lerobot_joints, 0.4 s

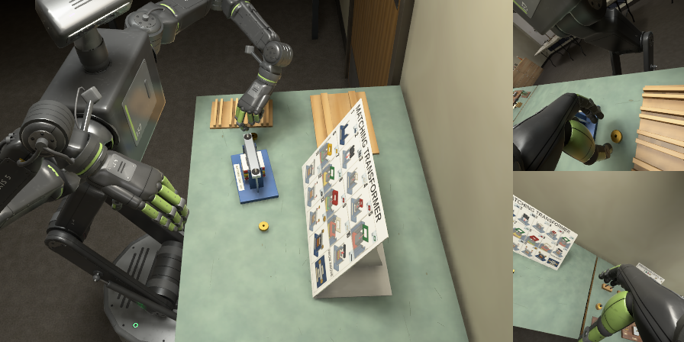R joints 36 115 14 107 117 -94 22, 286 -399 500, 0 0 -100, 100 0 0, 96, tips 15 -12 123, 21 106 124, 4 106 125, -13 107 122, -28 104 102. L joints 70 68 -88 113 115 -75 -90, 307 237 79, 0 0 -100, 60 80 0, 44, tips 15 -17 125, 23 -75 126, 6 -76 126, -10 -40 66, -21 -39 59. Torso joints 445. Base. Camera 610 -888 1234, -17 62 -77, 98 19 -6
{"right_j1.pos": 35.7, "right_j2.pos": 114.7, "right_j3.pos": 14.1, "right_j4.pos": 107.4, "right_j5.pos": 117.4, "right_j6.pos": -93.7, "right_j7.pos": 21.7, "right_grip.pos": 100, "right_thumb_x.pos": 15.0, "right_thumb_y.pos": -12.1, "right_thumb_z.pos": 123.1, "right_index_x.pos": 21.1, "right_index_y.pos": 105.7, "right_index_z.pos": 124.2, "right_middle_x.pos": 4.0, "right_middle_y.pos": 106.3, "right_middle_z.pos": 125.3, "right_ring_x.pos": -12.5, "right_ring_y.pos": 106.7, "right_ring_z.pos": 121.6, "right_little_x.pos": -28.2, "right_little_y.pos": 104.4, "right_little_z.pos": 102.2, "left_j1.pos": 70.2, "left_j2.pos": 68.1, "left_j3.pos": -87.5, "left_j4.pos": 113.2, "left_j5.pos": 114.8, "left_j6.pos": -74.8, "left_j7.pos": -89.6, "left_grip.pos": 45, "left_thumb_x.pos": 15.2, "left_thumb_y.pos": -16.8, "left_thumb_z.pos": 124.7, "left_index_x.pos": 23.4, "left_index_y.pos": -75.2, "left_index_z.pos": 125.6, "left_middle_x.pos": 6.2, "left_middle_y.pos": -75.5, "left_middle_z.pos": 125.5, "left_ring_x.pos": -9.5, "left_ring_y.pos": -39.9, "left_ring_z.pos": 66.3, "left_little_x.pos": -21.1, "left_little_y.pos": -38.6, "left_little_z.pos": 59.3, "t1.pos": 445.2, "forward.pos": 0.0, "left.pos": 0.0, "turn_left.pos": 0.0}

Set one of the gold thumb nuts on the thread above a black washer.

{"right_j1.pos": 35.5, "right_j2.pos": 114.8, "right_j3.pos": 14.2, "right_j4.pos": 107.2, "right_j5.pos": 117.4, "right_j6.pos": -93.7, "right_j7.pos": 21.6, "right_grip.pos": 100, "right_thumb_x.pos": 14.9, "right_thumb_y.pos": -12.0, "right_thumb_z.pos": 123.1, "right_index_x.pos": 21.1, "right_index_y.pos": 105.6, "right_index_z.pos": 124.3, "right_middle_x.pos": 3.9, "right_middle_y.pos": 106.3, "right_middle_z.pos": 125.3, "right_ring_x.pos": -12.6, "right_ring_y.pos": 106.7, "right_ring_z.pos": 121.6, "right_little_x.pos": -28.2, "right_little_y.pos": 104.3, "right_little_z.pos": 102.2, "left_j1.pos": 69.3, "left_j2.pos": 66.7, "left_j3.pos": -89.1, "left_j4.pos": 111.5, "left_j5.pos": 113.8, "left_j6.pos": -74.5, "left_j7.pos": -92.7, "left_grip.pos": 41, "left_thumb_x.pos": 15.2, "left_thumb_y.pos": -19.8, "left_thumb_z.pos": 124.2, "left_index_x.pos": 23.4, "left_index_y.pos": -73.2, "left_index_z.pos": 125.1, "left_middle_x.pos": 6.2, "left_middle_y.pos": -73.7, "left_middle_z.pos": 125.6, "left_ring_x.pos": -10.5, "left_ring_y.pos": -39.9, "left_ring_z.pos": 66.3, "left_little_x.pos": -20.9, "left_little_y.pos": -38.6, "left_little_z.pos": 59.3, "t1.pos": 444.6, "forward.pos": 0.0, "left.pos": -0.1, "turn_left.pos": 0.0}
